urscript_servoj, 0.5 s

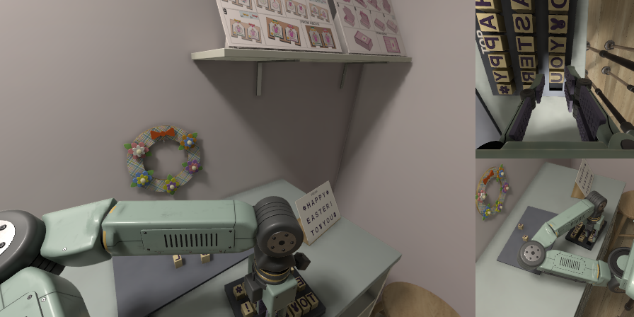R joints -24 107 72 139 66 88 -22, 412 -228 60, 0 0 -100, -99 11 0, 31. Torso joints 618. Base. Camera 235 -48 532, 78 -47 -41, -52 -85 0
servoj([-0.4169, 1.8757, 1.2626, 2.4320, 1.1442, 1.5299, -0.3760])
rq_move(190)
set_torso([0.618])
set_base([0.000, 0.000, 0.0000])

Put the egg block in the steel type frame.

servoj([-0.5598, 1.8926, 1.2809, 2.2083, 1.1440, 1.6058, -0.6990])
set_base([0.000, 0.000, 0.0002])
